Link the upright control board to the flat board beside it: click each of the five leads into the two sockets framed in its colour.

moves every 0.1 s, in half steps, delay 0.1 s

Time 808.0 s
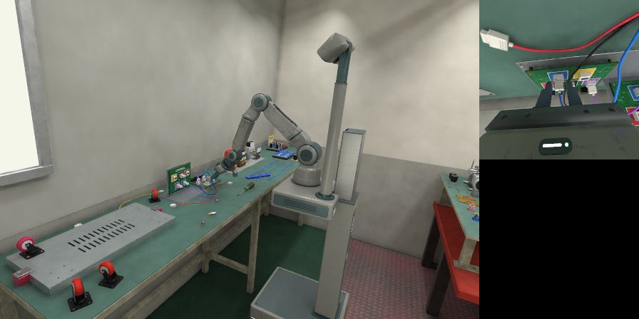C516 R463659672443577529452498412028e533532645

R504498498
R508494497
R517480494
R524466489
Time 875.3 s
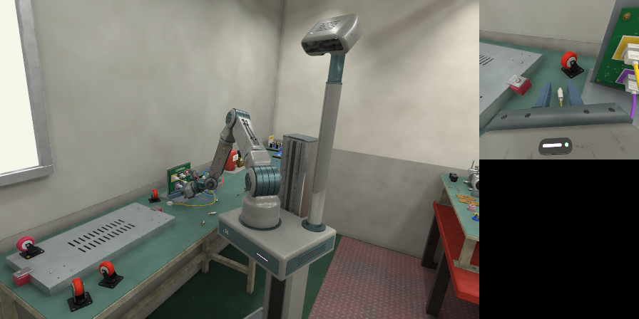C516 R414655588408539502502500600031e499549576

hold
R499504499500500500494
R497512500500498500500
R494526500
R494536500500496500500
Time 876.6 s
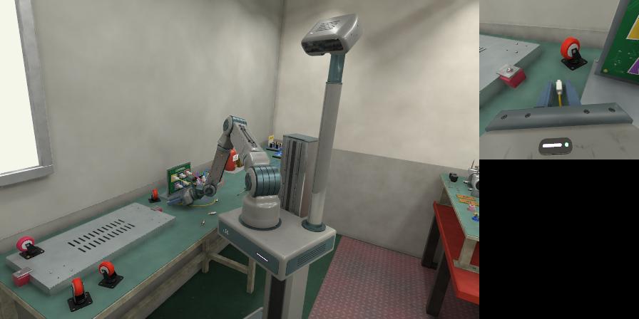C516 R412664588408539500500500600022e496558579

hold
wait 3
R501496499
R500490497
R500474497
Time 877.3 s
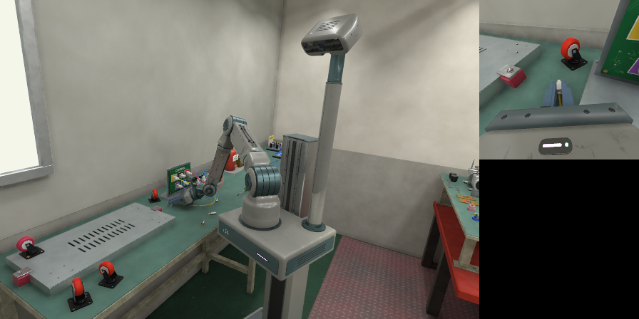C516 R412664588408539500500500600010e496557579

R498458496e512466490
R500438494
R500422492
R500410492
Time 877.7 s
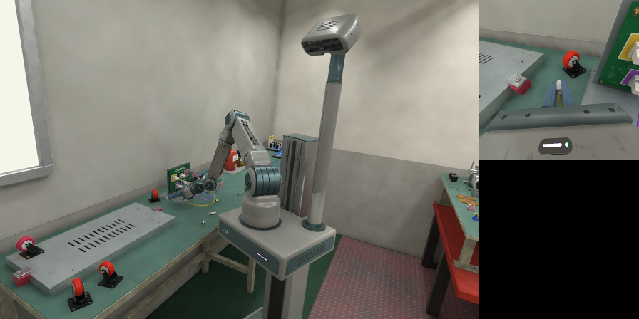C516 R412652587408539500500500600010e499547575

R500406494503500500500
R504406501510502495500
R509408511518504489500e520412431
R517412523529506480500e518410419
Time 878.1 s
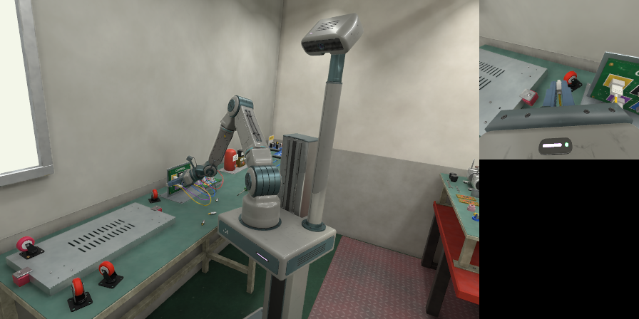C516 R413633587410543504501493600010e502530563

R526420537538508473500e511414410
R532432548545508465500e502424409
R536448555549506458500e498442417
R540462560546504453500e493458431
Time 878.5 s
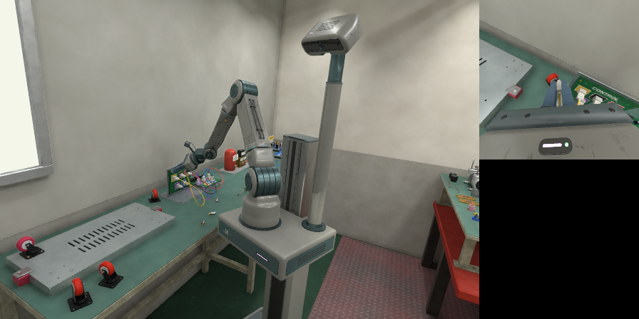C516 R419619597422558524501462593010e503514545

R541476562542502449500e489474450
R543488566536500443500e495488476
R543498566531496442500
R537500558523494451500
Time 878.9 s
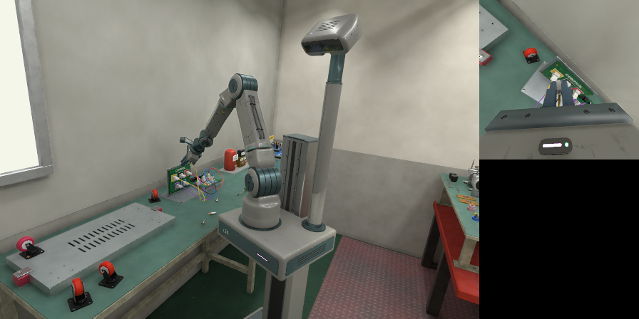C516 R427616609447574542481442579010e503511540

R532498548512494463500
R527496541509496470500
R526498537507494469500
R531500550508488459500
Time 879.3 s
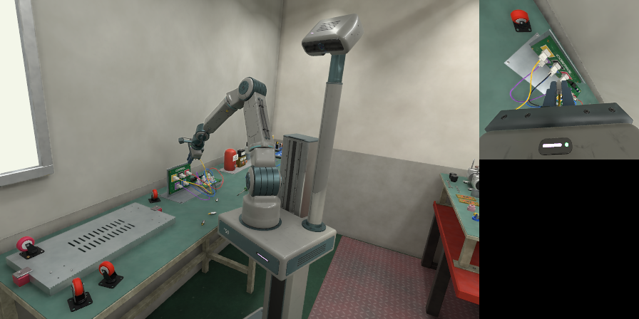C516 R433615619464581547463441572010e512515550

R546500572505484447500
R556502587500478441500
R558506591494476438500
R556514589490474442500
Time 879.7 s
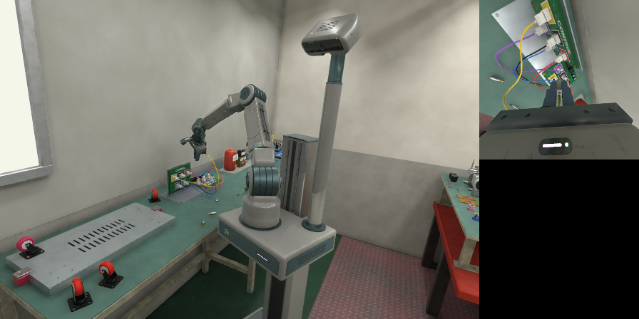C516 R443616636492589546434461564010e512525562

R558528588486472450500
R553548581485474457500
R546566572486478465500
R531582555489482476500
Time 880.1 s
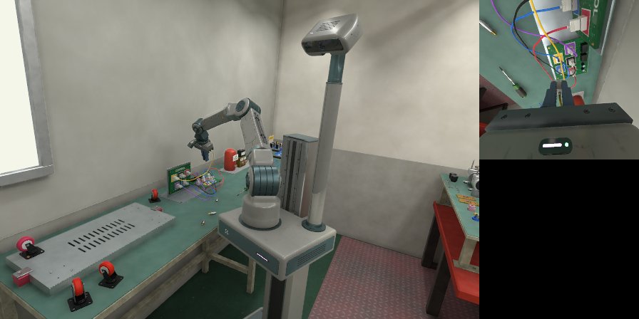C516 R453625653513592537415491553010e508542574

R520592543492488485500
R506592529495492490500
R492588517
R486574512
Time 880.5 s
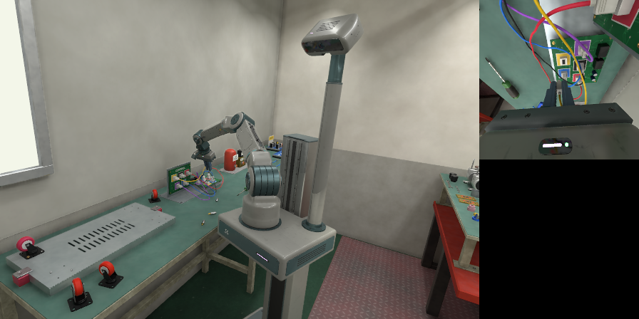C516 R455644660518592534412500547010e503558581

R483558506
R486538503
R490524502
R496512502
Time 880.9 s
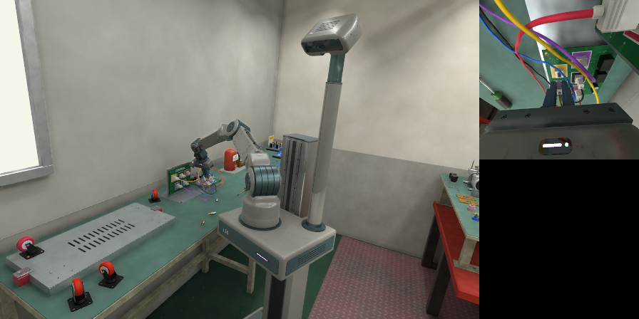C516 R453654661518592534412500547010e499565583

R499506501
hold
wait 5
R500502500
R500504500
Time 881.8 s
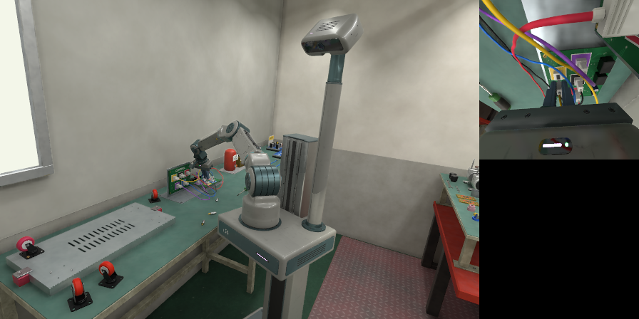C516 R452654661518592534412500547010e499566583

R503510500
R503516500
R503518500501500501500
R501518501
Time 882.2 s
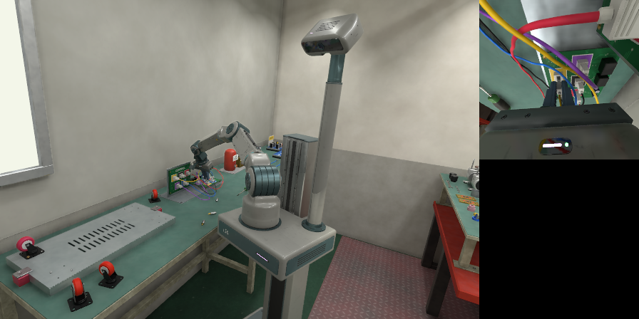C516 R453657661518592534412499547010e499567583

R501520501
R500524500
R499532499
R500540500
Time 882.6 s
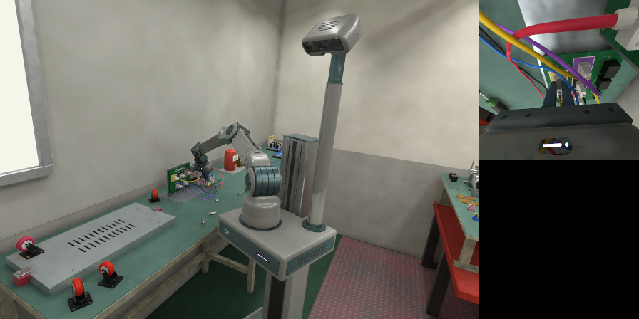C516 R453659661518591536412498548010e499568583

R499538501
R499534501
hold
R499532501
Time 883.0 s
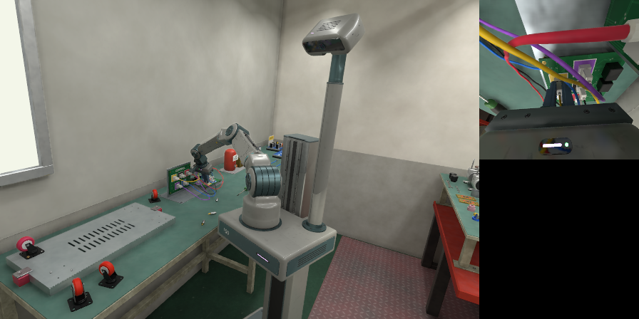C516 R453660661518591536412498548010e498569584

R499524501
R499514501
R501506501
R501498501
R501496501
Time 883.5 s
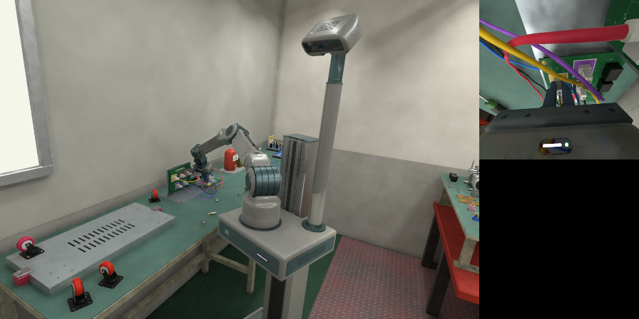C516 R453660661518592536412499548010e499568584

hold
R500496500
hold
R500496500500500500510
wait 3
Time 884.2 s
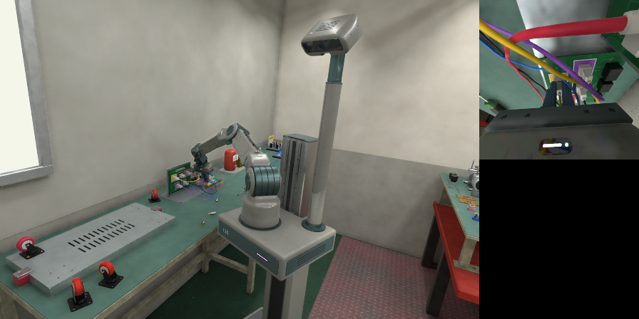C516 R453660661517592534412499547010e499568584

hold
hold
hold
hold
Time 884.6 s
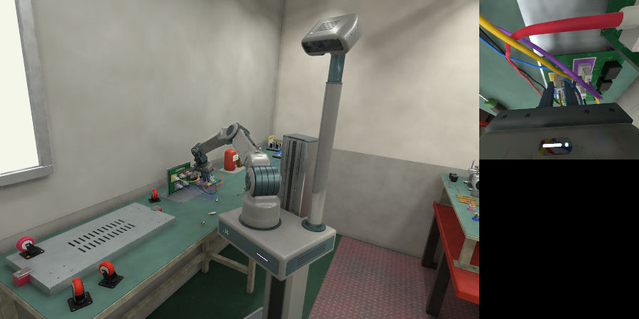C516 R453660661517592535412499547020e499568584

hold
R500500500
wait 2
R500496497
R498490496
R498478490
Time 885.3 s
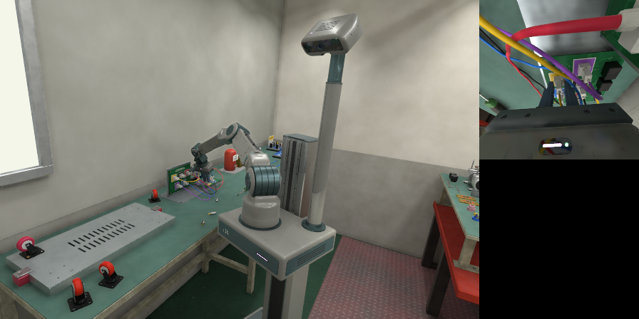C516 R453659661517592535412499547020e499567583

R501462484
R505440477
R507428474
R506450481e508452483
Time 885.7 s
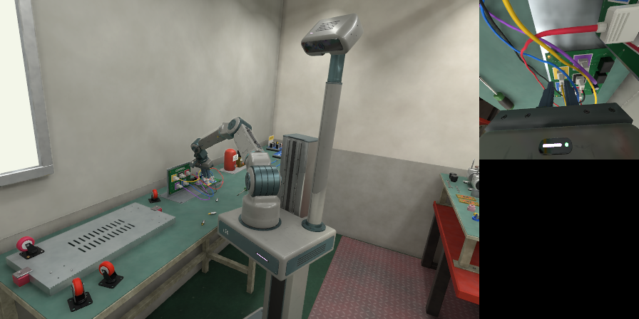C516 R453648657517592535412498547020e502557581

R504480493e487472485
R500500500e474484484
Re469486483
R507482495500498500510e483472480
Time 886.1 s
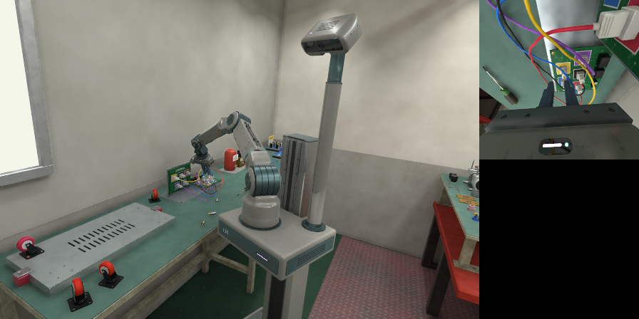C516 R454646656517592535412499547020e498553578

R516450485503494500500
R525432479506484500500
R530436479510472501500
R529454486513460501500
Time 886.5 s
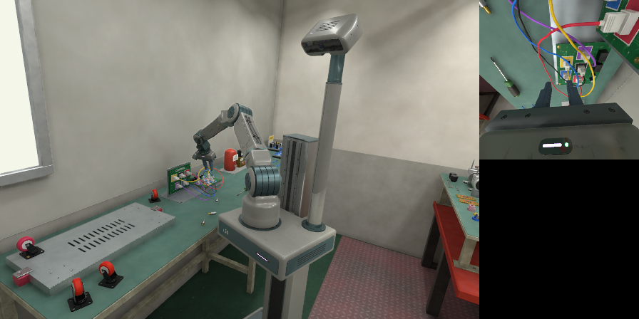C516 R458634653513591540407497537030e503539571

R528472490516450501500
R525484493518442501500
R524490495520438502500
R524492495520436502500
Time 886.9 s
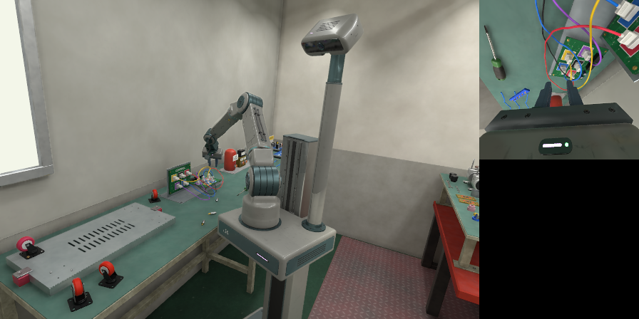C516 R463630651493584554400494497030e514528565

R522492493520436502500
R519492491520440502500
R515496489516450501500e476476473
R509494490513460501500e456480474
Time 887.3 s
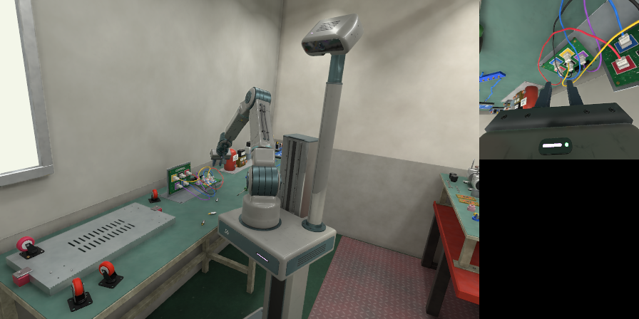C516 R468629649469576556410496456030e517523560

R508492494511464502500e474488484
R513494495511468502500e503498497
R513496495510472501500
R504498496506482500500
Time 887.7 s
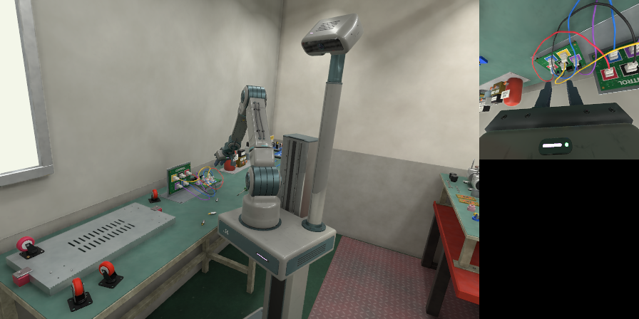C516 R470627648455571554423499436030e515521558

R501498499503492500500
hold
R501500499
hold
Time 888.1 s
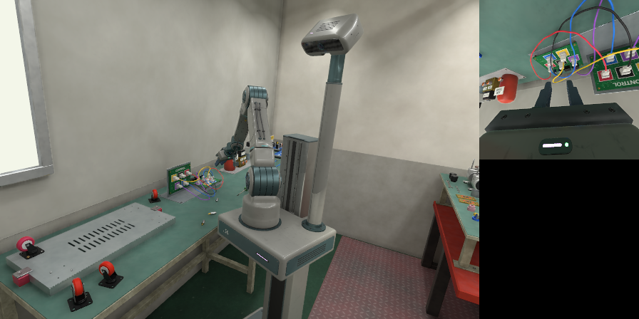C516 R470627648453571553425500434030e516521558

hold
hold
hold
hold
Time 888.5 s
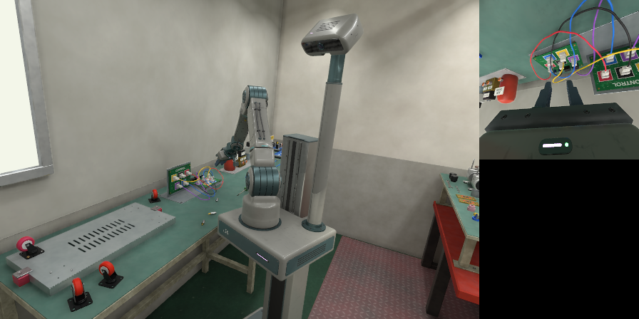C516 R470627648453571553425500434030e516521558

hold
hold
hold
hold
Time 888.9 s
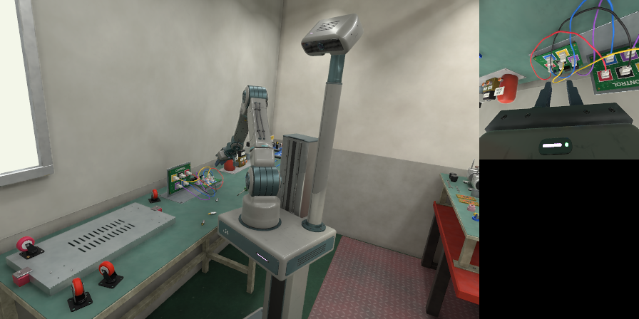C516 R470627648453571553425500434030e516521558

done
